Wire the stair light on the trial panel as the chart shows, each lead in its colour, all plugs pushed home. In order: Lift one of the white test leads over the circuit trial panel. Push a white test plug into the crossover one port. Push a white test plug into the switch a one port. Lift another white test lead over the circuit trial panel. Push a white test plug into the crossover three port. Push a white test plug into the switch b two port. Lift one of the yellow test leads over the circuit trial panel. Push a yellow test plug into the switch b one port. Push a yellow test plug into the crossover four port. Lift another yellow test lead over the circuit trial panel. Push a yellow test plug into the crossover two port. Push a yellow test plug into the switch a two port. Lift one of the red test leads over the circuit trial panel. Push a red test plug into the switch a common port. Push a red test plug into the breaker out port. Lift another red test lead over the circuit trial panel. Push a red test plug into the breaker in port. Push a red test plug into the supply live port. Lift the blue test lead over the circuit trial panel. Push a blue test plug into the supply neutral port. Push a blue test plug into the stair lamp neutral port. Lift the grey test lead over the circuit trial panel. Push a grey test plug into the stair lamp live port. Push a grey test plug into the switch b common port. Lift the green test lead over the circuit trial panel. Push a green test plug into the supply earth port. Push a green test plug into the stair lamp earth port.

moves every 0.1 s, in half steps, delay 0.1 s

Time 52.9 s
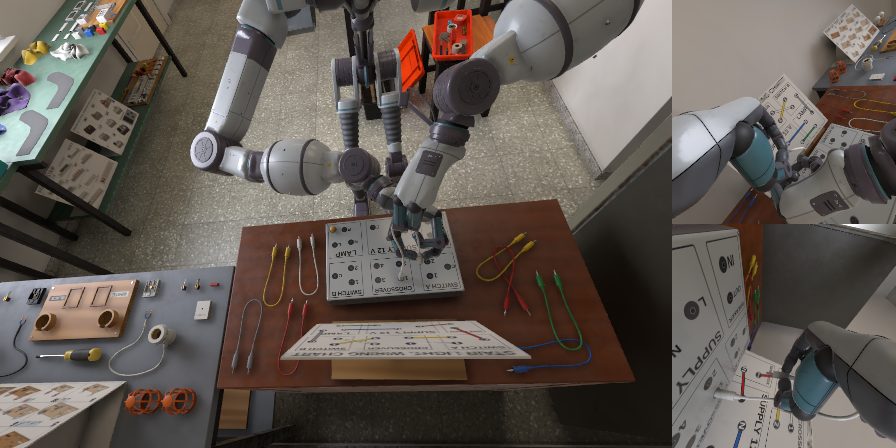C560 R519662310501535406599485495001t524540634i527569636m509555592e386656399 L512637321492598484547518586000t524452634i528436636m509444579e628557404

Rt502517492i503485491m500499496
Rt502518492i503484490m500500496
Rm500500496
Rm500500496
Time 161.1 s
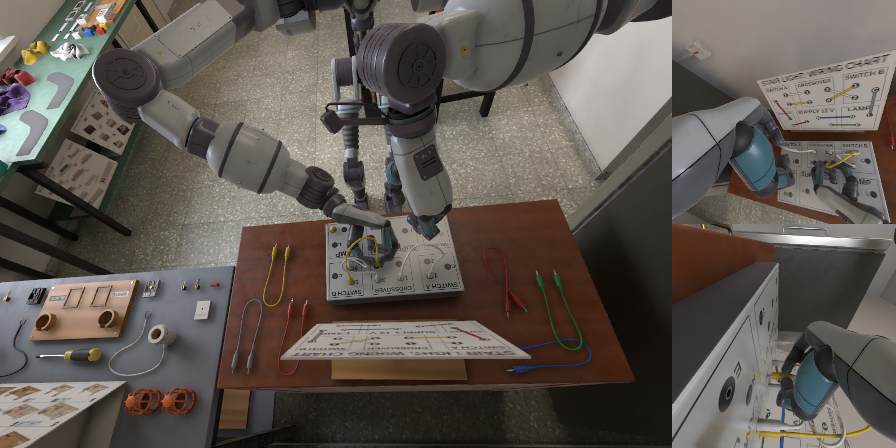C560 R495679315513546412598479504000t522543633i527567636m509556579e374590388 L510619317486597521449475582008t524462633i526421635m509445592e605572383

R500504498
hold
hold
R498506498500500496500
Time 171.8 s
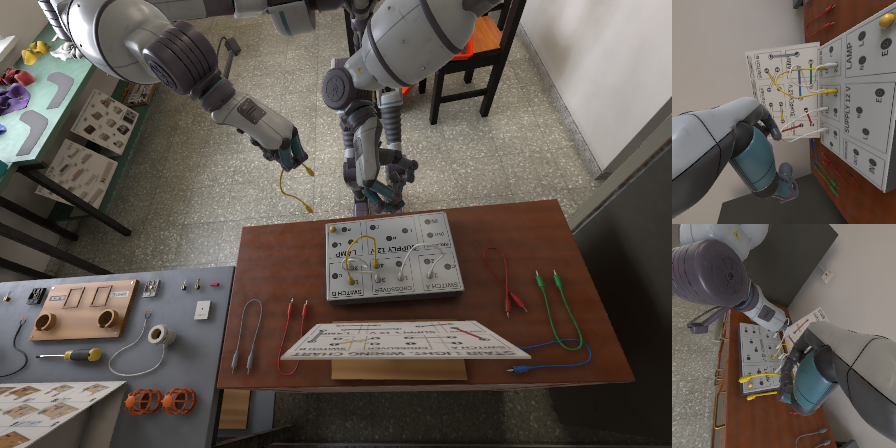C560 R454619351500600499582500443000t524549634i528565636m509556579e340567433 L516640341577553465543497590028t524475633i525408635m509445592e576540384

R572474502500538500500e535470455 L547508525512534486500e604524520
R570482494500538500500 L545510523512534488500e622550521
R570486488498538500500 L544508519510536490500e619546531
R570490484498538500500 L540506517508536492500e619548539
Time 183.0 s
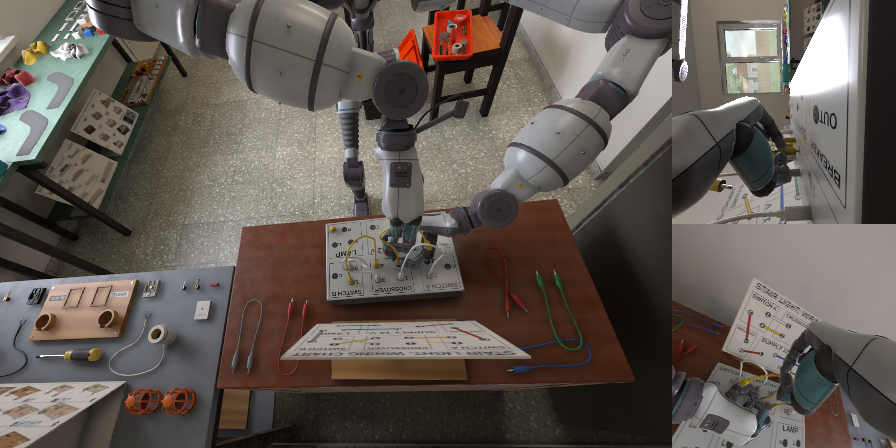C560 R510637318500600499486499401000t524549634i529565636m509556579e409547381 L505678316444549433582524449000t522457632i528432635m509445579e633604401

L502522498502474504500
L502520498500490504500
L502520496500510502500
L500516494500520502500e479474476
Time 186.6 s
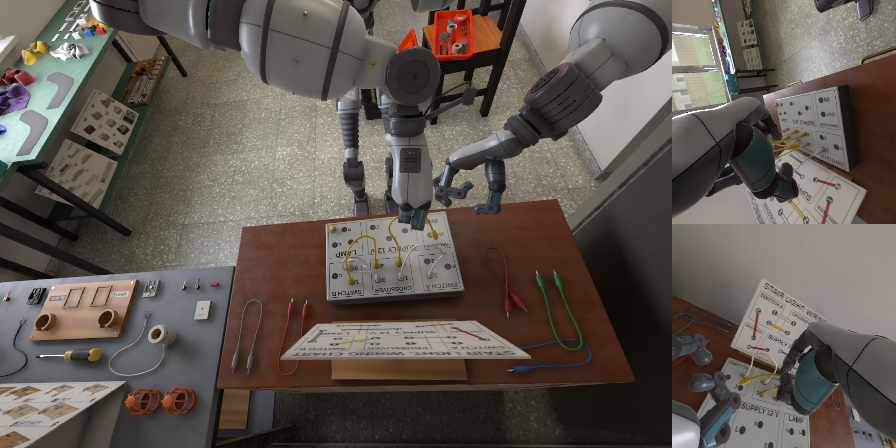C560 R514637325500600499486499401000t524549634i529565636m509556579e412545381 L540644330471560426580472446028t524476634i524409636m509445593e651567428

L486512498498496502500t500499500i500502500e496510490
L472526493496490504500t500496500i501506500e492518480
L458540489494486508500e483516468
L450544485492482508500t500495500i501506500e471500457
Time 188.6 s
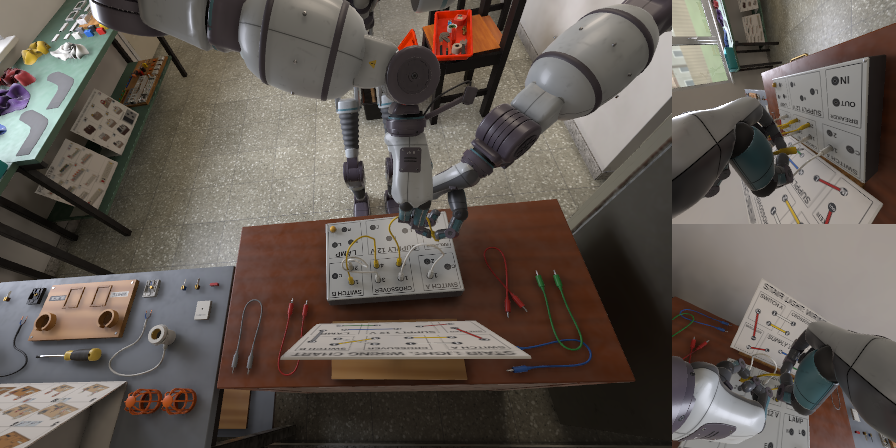C560 R514636325500600499486499401000t524549634i529565636m509556579e412545381 L525656320479553418589475461000t523459633i528433635m509446589e643577414

Lm500500496
Lm500500496
hold
Lm500500496
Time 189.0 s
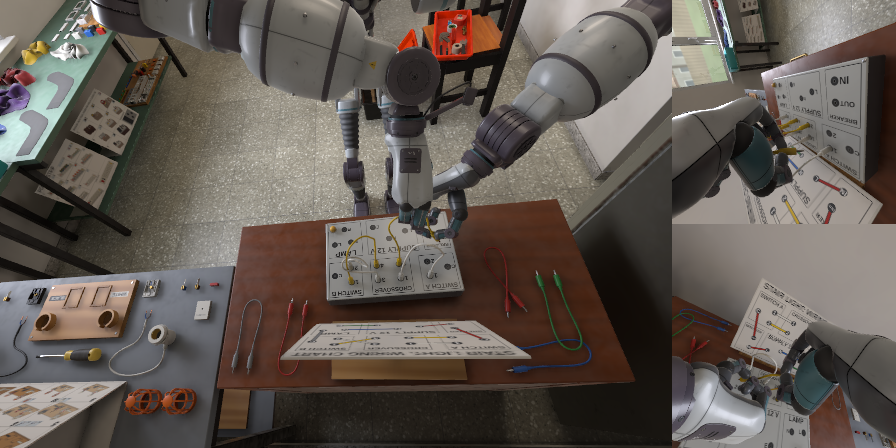C560 R514637324500600499486499401000t524549634i529565636m509556579e412546381 L525656320479553418589476461000t523458633i528433636m509446584e644580414

hold
Lm500500497
Rt502516490i502486491m500500501 Lm500499498
Rt501507494i500496495m500499505
Rt500494498i498508499m500500507
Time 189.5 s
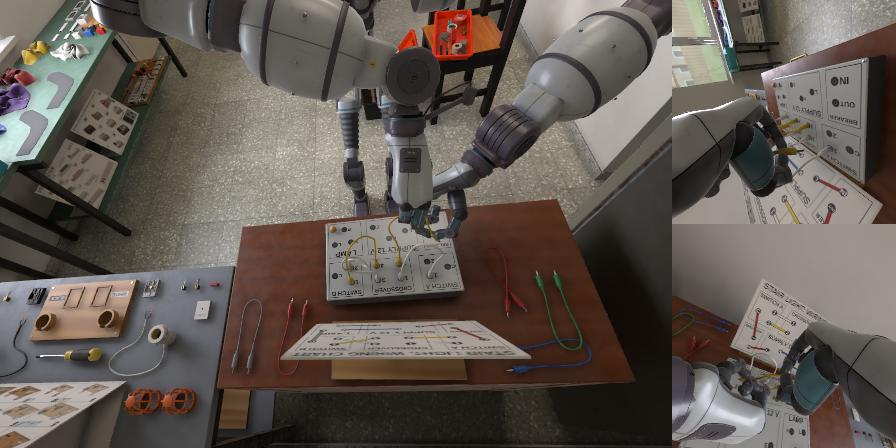C560 R514637325500600499486499401000t524549634i528565636m509556579e412546381 L525657320479553418589476461000t523458633i528433636m509445580e644580414

Rt500489500i498513500m500498510
Rt501487501i498513501m500500508
Rt500493501i499507501m500500507
Ri500501500
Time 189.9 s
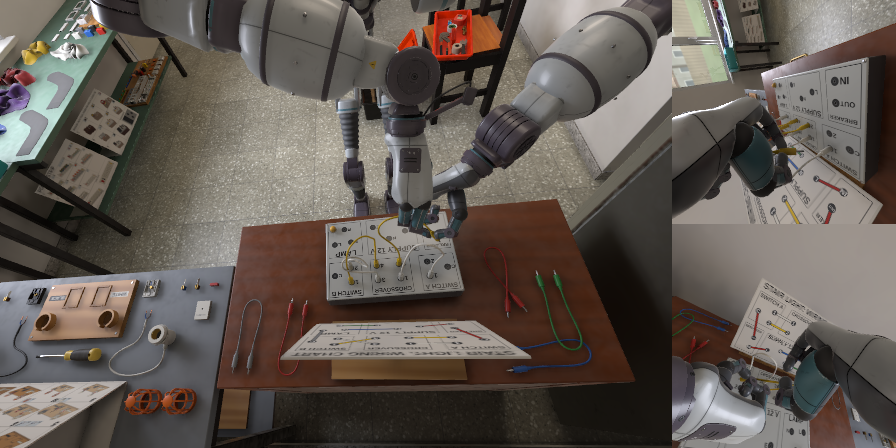C560 R514637325500600499486499401005t524540633i526577635m509554590e412546381 L525657320479553418589476461000t522458633i528433636m509445579e644580414

hold
hold
R500502500
R500490500 L498504500500500504500
R500464500e500480510 L498510498504504512500
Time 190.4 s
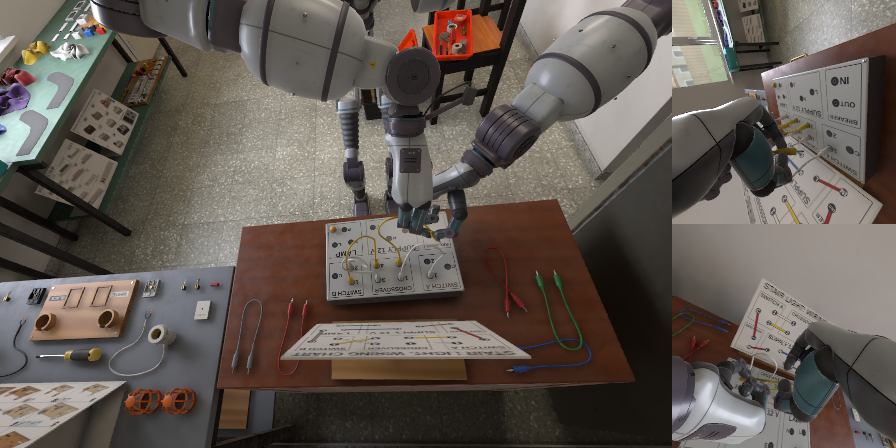C560 R514637325500600499486499401008t524538634i526578635m509554593e412546381 L525657320479553418589476461000t522458633i528433636m509445579e644580414

R494448512e492466520 L500514494508506518500
R483454534498498502500 L502516494507508524500
R473470553498496504500 L500520494507510526500e520612522
R461484565498494506500 L500522492507510530500e512612522
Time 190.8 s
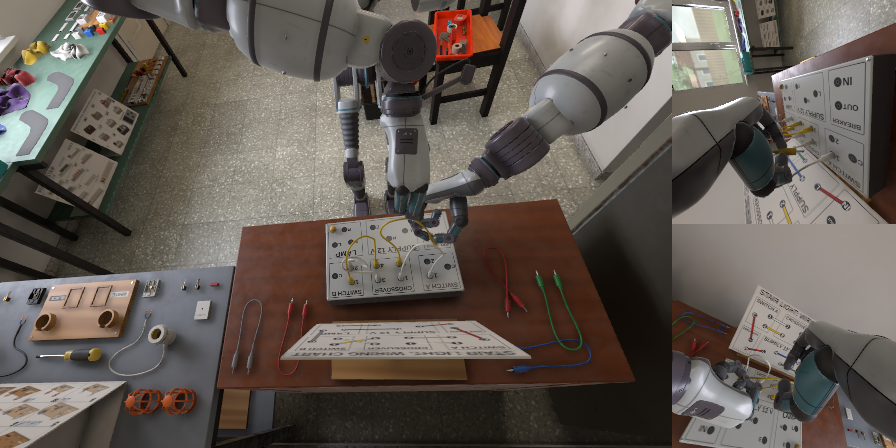C560 R512628329500600498487498401008t524538634i526578635m509554593e410540384 L524660320468554422590490457000t522458633i528433636m509445579e647592416

R450498573500492506500 L498520490509510532500e504602518
R431510566500486506500 L500526492509512532500e498598516
R413516548500480506500 L498528492509512534500e490598512
R399514524500474508500 L496536492507510530500
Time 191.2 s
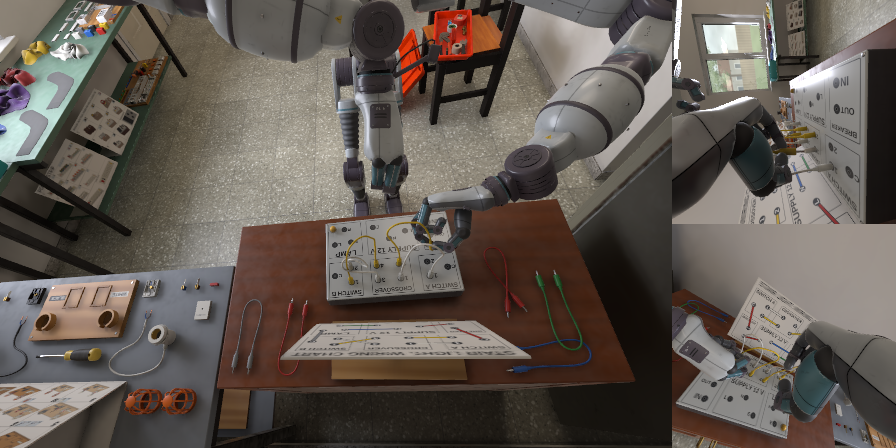C560 R501628343496600496495496400008t524538634i526578635m509554593e399537390 L524664318451551429585512450000t522458633i528433636m509445579e648612420

R394516502500472506500 L496546494506506522500
R394516484500470506500e373572555 L496546496504504514500
R395516474500470506500 L498538498
R395516468500468506500 L500524500
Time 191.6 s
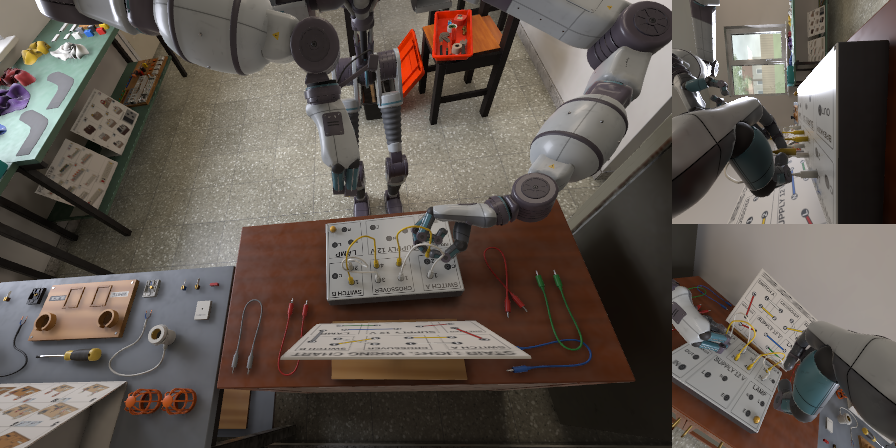C560 R479631342492599494516495401008t524538634i526578635m509554593e374546401 L523672317441546434580526447000t522458633i528433636m509445579e645628421

R399514462500468504500e410552570 L500510500
R403520458500468504500e422548566
R407522450498466504500e437546559
R413530444498466504500e451540547
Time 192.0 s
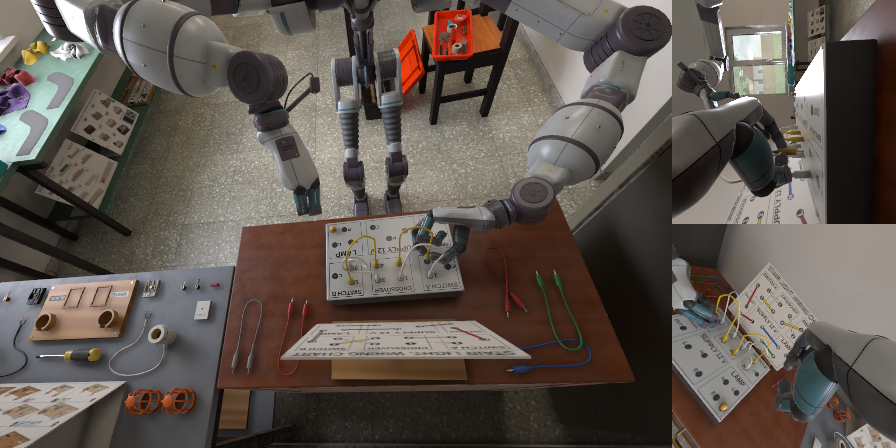C560 R458635334490599491538496408008t524538634i526578635m509554593e355558415 L523674317441546433580526447000t522458633i528433636m509445579e645630421

R419534436498464504500
R429540432498464504500
R440546427498462502500
R450552423498462502500
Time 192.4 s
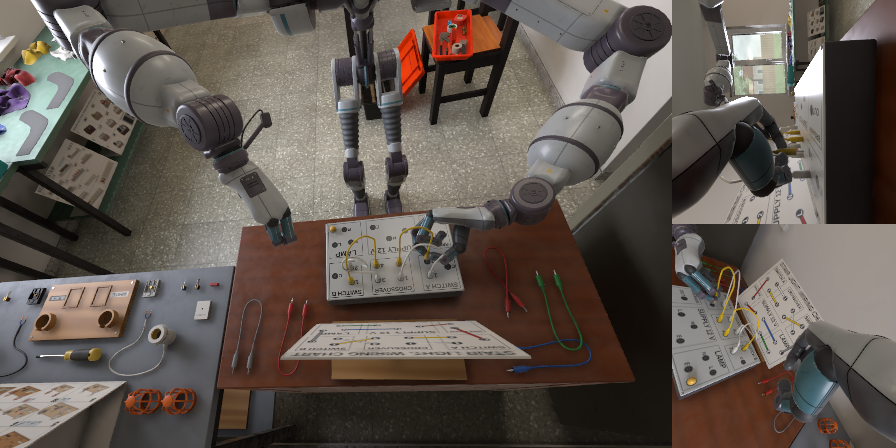C560 R442642320490599487561496421008t524538634i526578635m509554593e347566422 L523674317441546433581526447000t522458633i528433636m509445579e645630421

R458556419498462504500e515528466
R468560417498464504500e525532453
R478560415498464504500e531546443
R484566416498464502500e537560437
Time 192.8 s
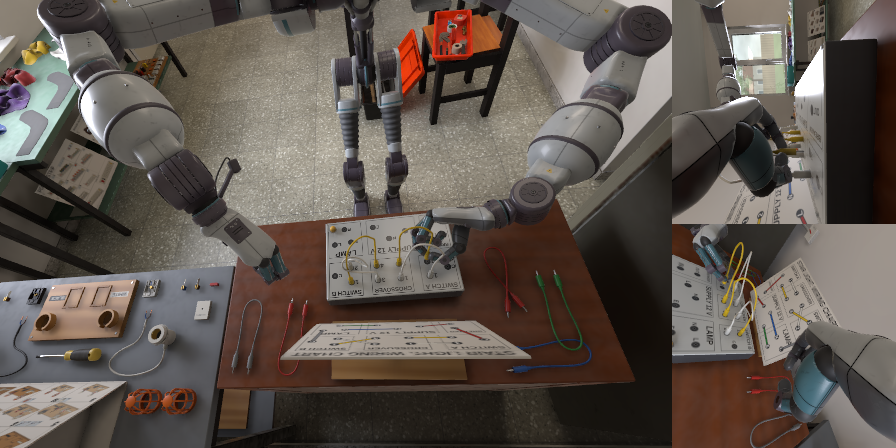C560 R434654303492598484580497440008t524538634i526578635m509554593e350572415 L523674317441546433581526447000t522458633i528433636m509445579e645630421

R490564414498464502500
R492562412496464502500
R492570416498464504500
R492570416498466504500e572572430
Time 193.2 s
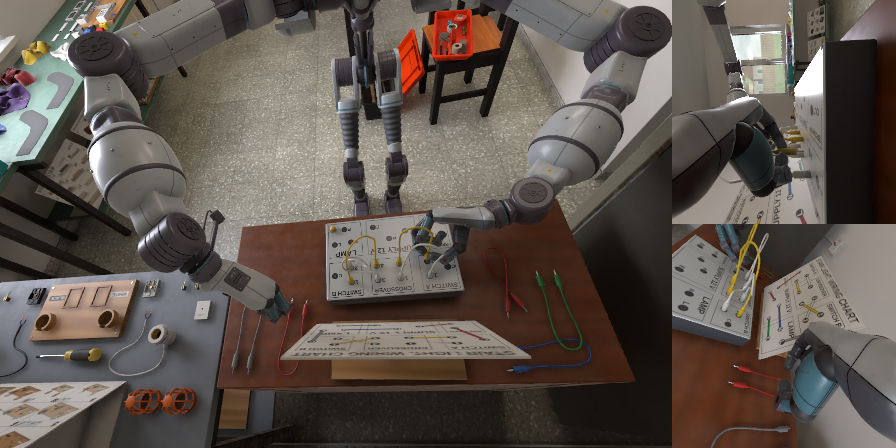C560 R432667285495598482593498462008t524538634i526578635m509554593e359586401 L523674317441546433581526447000t522458633i528433636m509445579e645630421

R494568416496468502500e584568428
R496578430496474502500e581568440
R497590450498480502500e575568452
R497588472498490504500
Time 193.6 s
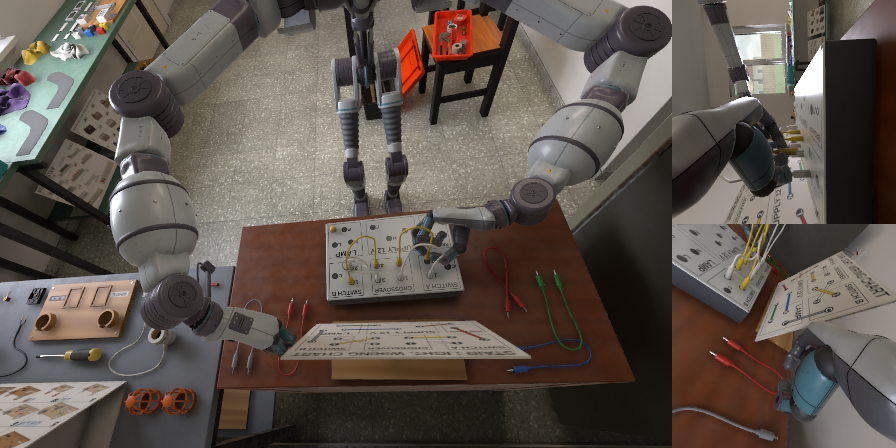C560 R431683270498598480598498483008t524538634i526578635m509554593e376602387 L523674317441546433581526447000t522458633i528433636m509445579e645630421

R498566488
R498536498498500502500
R500514502
R500502502
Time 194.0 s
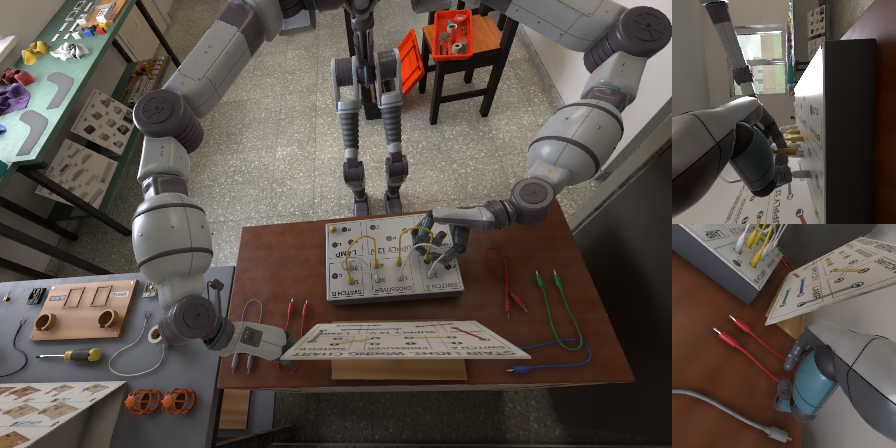C560 R430695267498598480599499486008t524538634i526578635m509554593e383611383 L523674317441546433581526447000t522458633i528433636m509445579e645630421

hold
hold
L502502500
L504504498
L504508498
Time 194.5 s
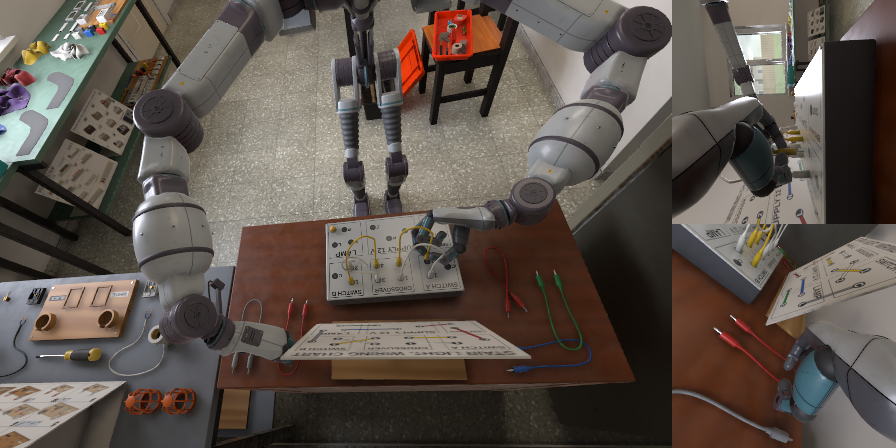C560 R431695267497598479599500486008t524538634i526578635m509554593e383611383 L523674317441546433580526447000t522458633i528433636m509445579e645630421

L502510498
L500510500
L500510500
hold
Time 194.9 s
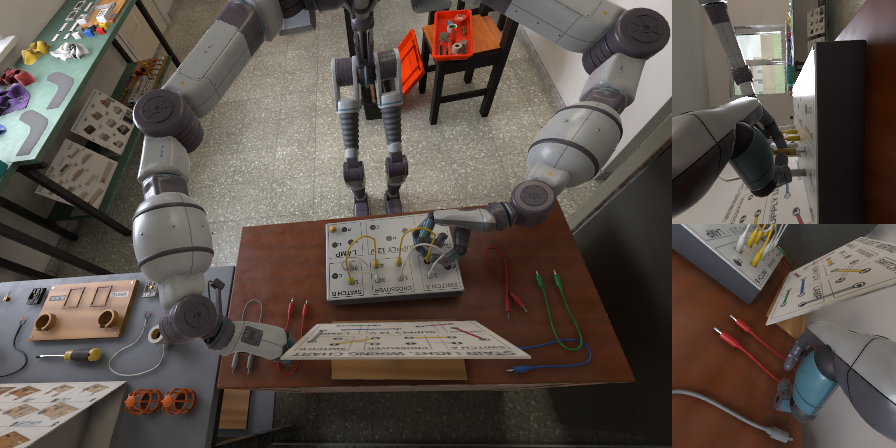C560 R430695267497598479599500486008t524538634i526578635m509554593e383611383 L524676317441546433580526447000t522458633i528433636m509445579e644631422

hold
L500502500
L502508498504500504500
L504514496506500510500
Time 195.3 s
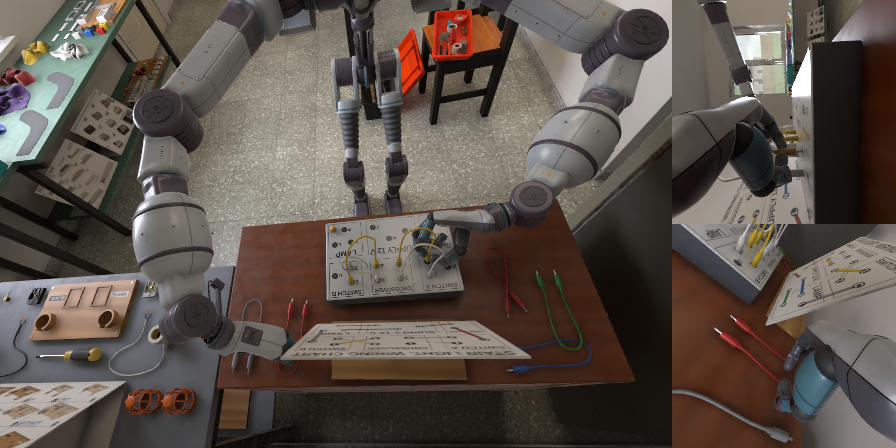C560 R430695267497598479599500486008t524538634i526578635m509554593e383611383 L523677317441546433580526447000t522458632i528433636m509445579e644631422

L504518496506496510500
L502522496504488506500
L500518496502478504500
L500520500502474504500
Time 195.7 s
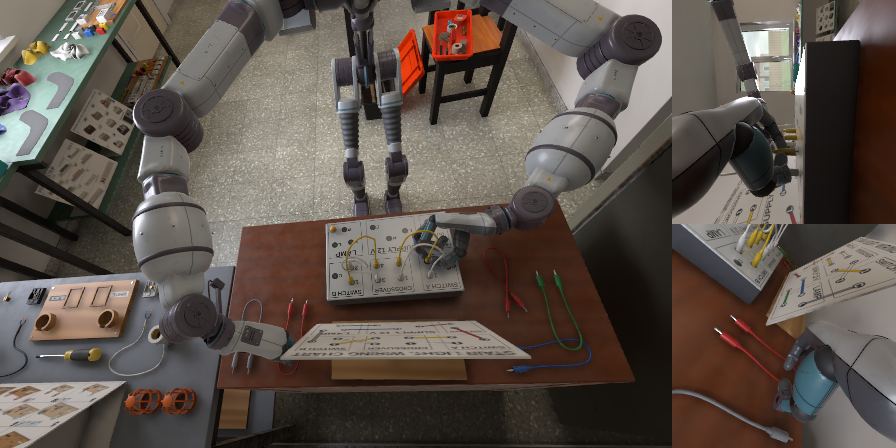C560 R430695267497598479599500486008t524538634i526578635m509554593e383611383 L524678316441545433581533450000t521457632i528433636m509445579e644635423

L502522500502490504500
L504522496500510502500
L504518492500522502500
L502518494500522500500t507486495m500499499
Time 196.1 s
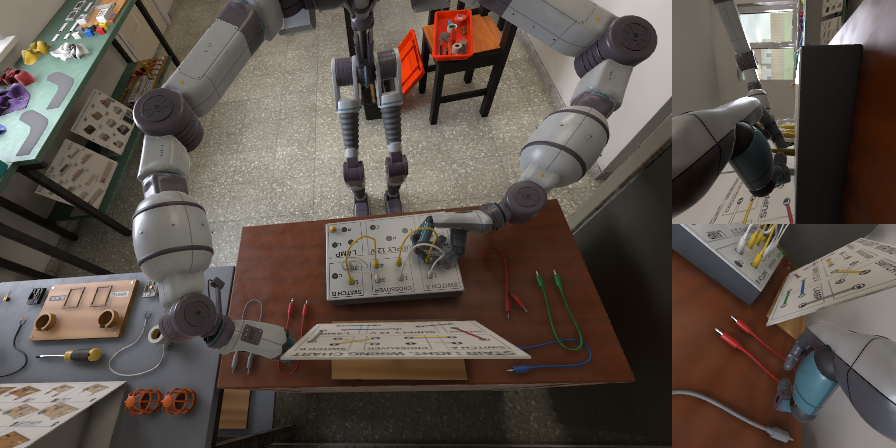C560 R430695268497598479599500486008t524538634i526578635m509554593e383611383 L524680316444544430583535456000t521456631i528432636m509445579e644637425

L502518496500514500500
Lt505486495
hold
hold
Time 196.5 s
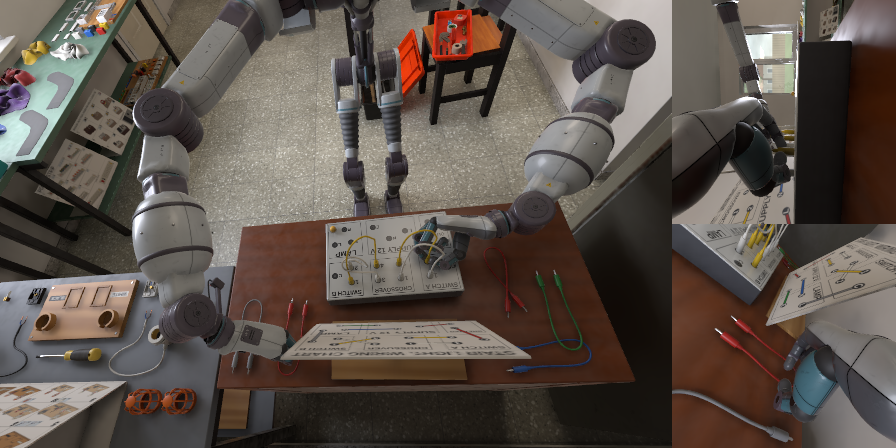C560 R430695268497598479599500486008t524538634i526578635m509554593e383611383 L524680316437544436578535448000t521456631i528432636m509444579e642637422

R500504496500502500500
R500508496500508500500
R500514496498512500500
R498514496498514502500
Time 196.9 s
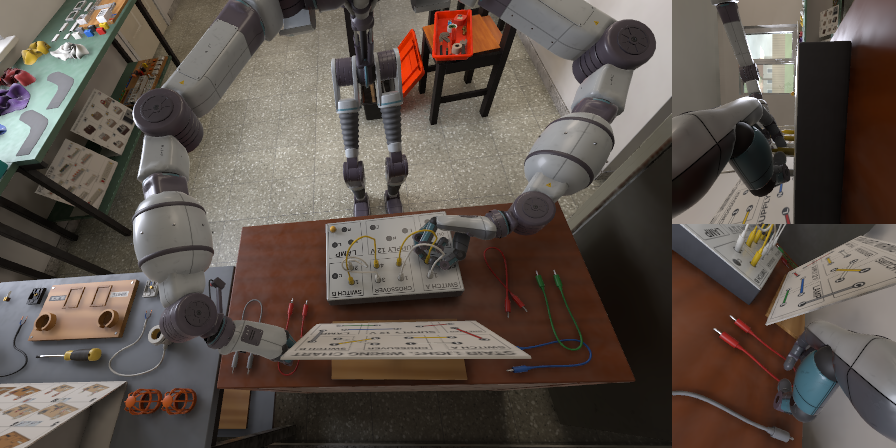C560 R430695268497598479599500483008t524538634i526578635m509554593e383612383 L524680316437544436578535448000t521455631i528431636m509444579e642637422

R498514496500512502500
R500512494500508500500
R500514496 L502516496
R500514496
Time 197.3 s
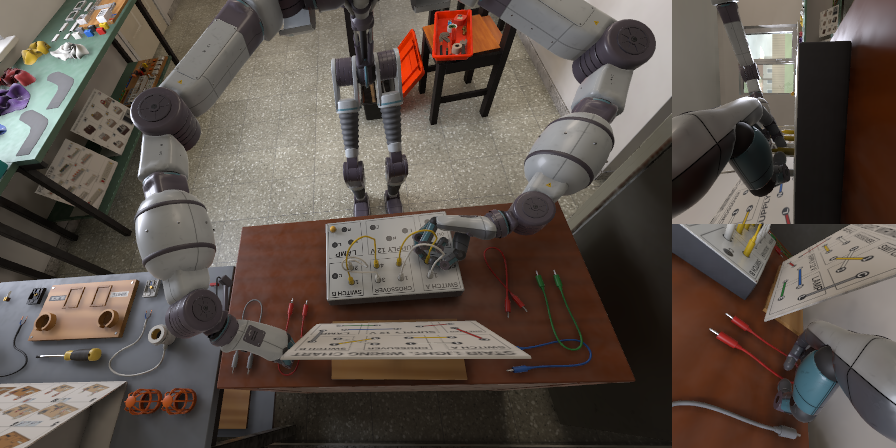C560 R430698267495598479597500475008t524538634i526578635m509554593e381612384 L524680316437544436578535448000t520455631i528431636m509444579e642637422

R500514498e504500498
R502516498
R500502498 L500502498
R500502498
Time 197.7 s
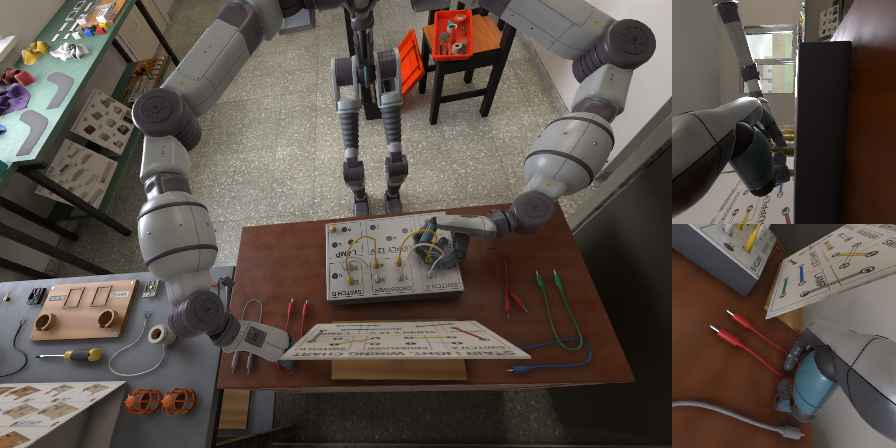C560 R430699267495598479597500475008t524538634i526578635m509554593e382612384 L524680316437544436578535448000t521455631i528431636m509444579e642637422

Ri500501501 L500504496
hold
hold
hold
Rt500502500i499499501
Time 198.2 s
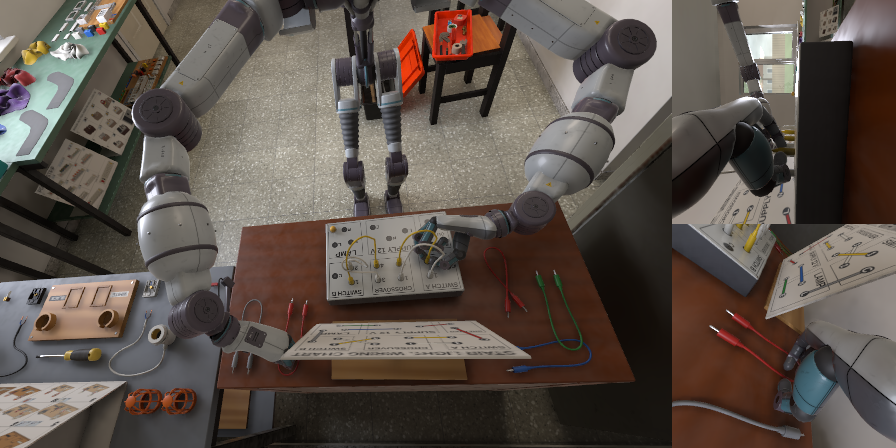C560 R430699267495598479597500475008t524538634i527578635m509554593e382612384 L524680316437544436578535448000t521456631i528432636m509444579e642637422

Rt500505500i500496501
Ri500495500
Rt500504500i500495500
Rt500503500i500495500
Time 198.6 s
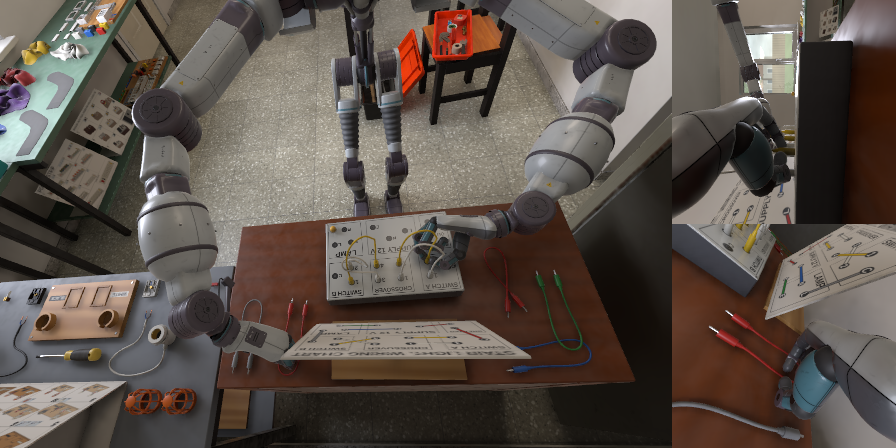C560 R430699267495598479597500475001t524542634i527574635m509554593e382612384 L524680316437544436578535448000t521456631i528432636m509444579e642637422

Rt500503499i500495500
Rt500504499i500495500
Rt500504500i500495500
Rt500504500i500497500
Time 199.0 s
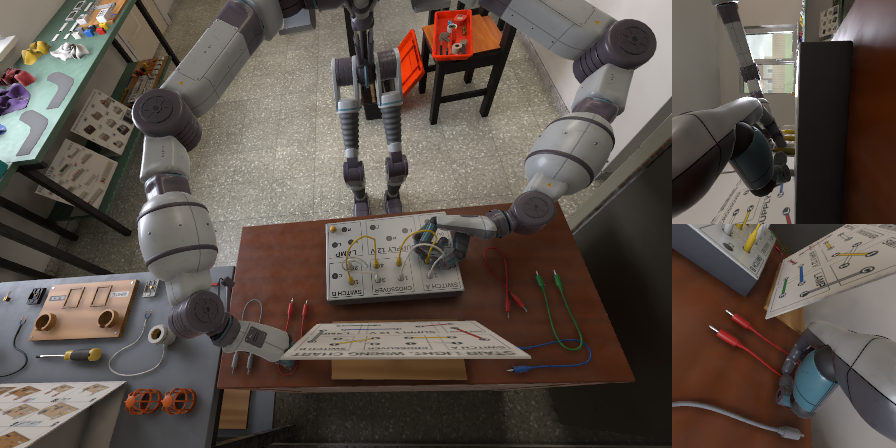C560 R430699267495598479597500475000t524546633i527567635m509554593e382612384 L524680316437544436578535448000t521456631i528432636m509444579e642637422

Rt500504500
Rt500499500
Rt501501499i501498499m500500498
Rt501506497i501493497m500500496
Rt502512494i502488494
Rt502516491i503485491m500500496
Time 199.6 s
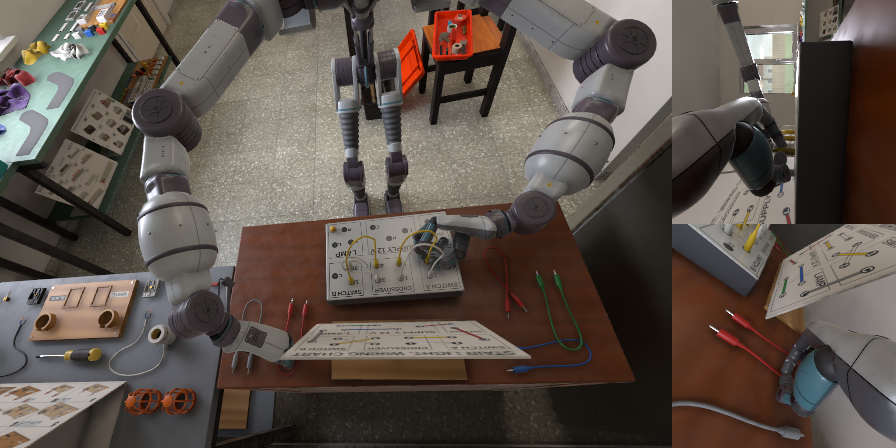C560 R430699267495598479597500475000t524548633i528565635m509554591e382612384 L524680316437544436578535448000t521456631i528432636m509444579e642637422

Rm500500496 Lt503489495i502515492
R500496500t501517490i501485490m500500496 L500498498t501496498i500506497
R500486500m500500496 L500488500t500501500i499500500
R502472502t502516491i503486491m500500496 L500486500
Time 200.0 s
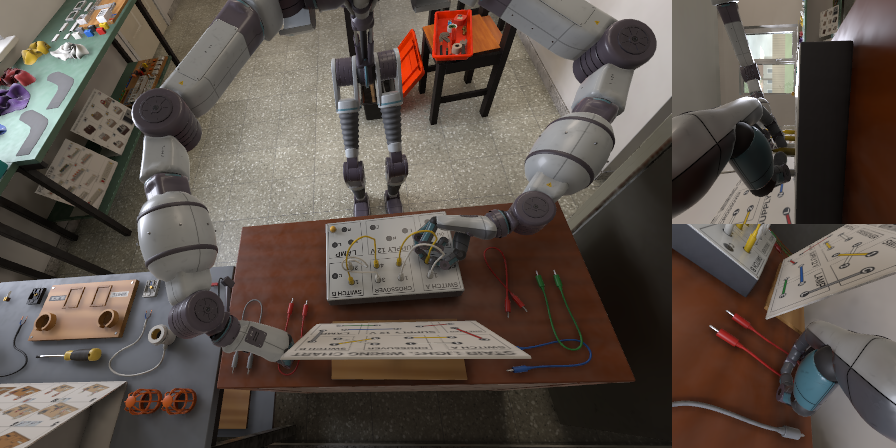C560 R430699267494598479597500475000t524549633i528564635m509555586e381612384 L524680316437544436578535448000t521456631i528432637m509444579e642637422

R504460508t502512494i502489494m500500496 L502488502i501499500
R504448516t501508496i501492496m500500496 L512488512t500500499i501499499
R504440520m500500497e472458515 L523486525t500502499i500497499
R507430524m500501498e470448517 L537474537t501507500i499493499m500501503
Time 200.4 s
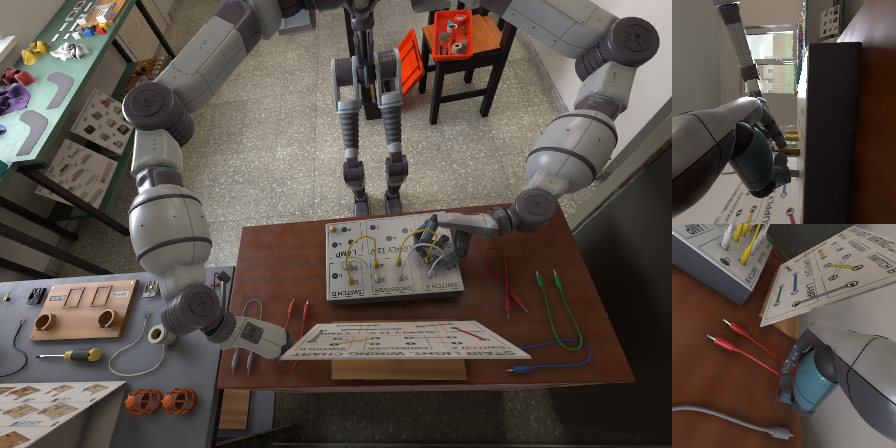C560 R430691268494598479597500475000t524549634i528564636m509555581e378607386 L524677317437544436578535448000t521458632i528430637m509444579e644635423

R507420528t502510495i502491495 L543464545t502510502i498489500m500501507
R509412536m500501499 L541454551t502510502i498488500m500500507
R509404542t502511494i502490494e461442531 L529450555500500500500t502510501i498488499m500500508
R513402550t501510494i501491494e461442533 L515448556t500511504i498489499m500500507
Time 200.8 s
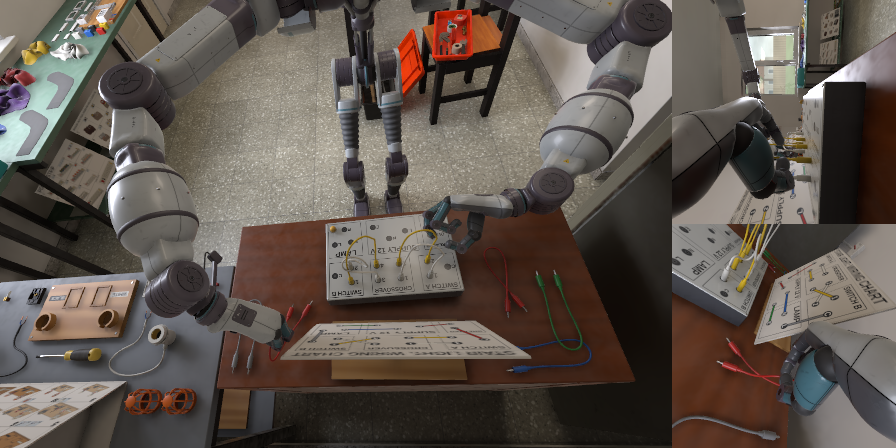C560 R432675274494597478597500475000t524549634i528564636m509556579e370597390 L533670326438544436578535448015t523467633i526419636m509445585e652630433

R517408556t502512493i502490493e463444535 L505448558500500498500t500508503m500501506
R521416562504500500500t502513492i503488492e465450537 L501448558t500503501
R527420565t502515492i503487492e469450537 L499446558500500498500t501499498
R532428569506502498500t503516491i503486491e471456537 L499446558502498498500
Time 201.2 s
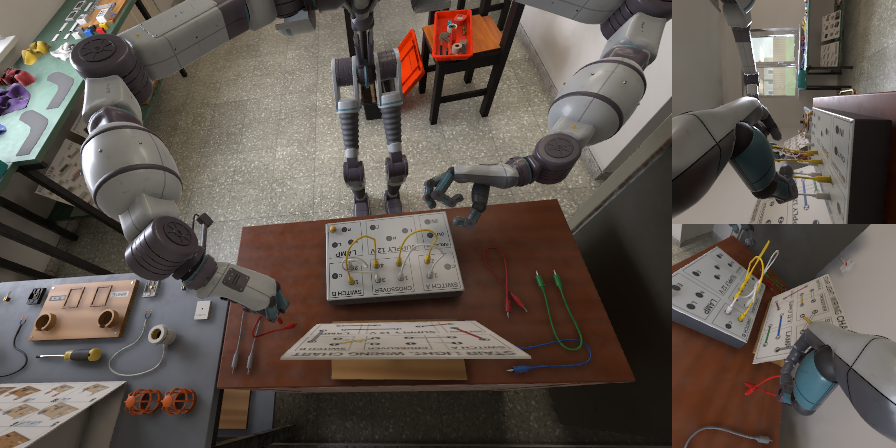C560 R435656286494598479597500475000t524549633i528563635m509556578e362585398 L534659338439545435579534449030t523477636i525408635m509446592e659622442

R538432571506504496500t503517490i503485490e475460533 L499444558
R542442577508504498500e477466532 L499448560
R548444577508504498500t502510495i501493496m500500501e481468528 L501446558500500498500
R554452579510504496500t502509495i501494496m500499503 L501446558
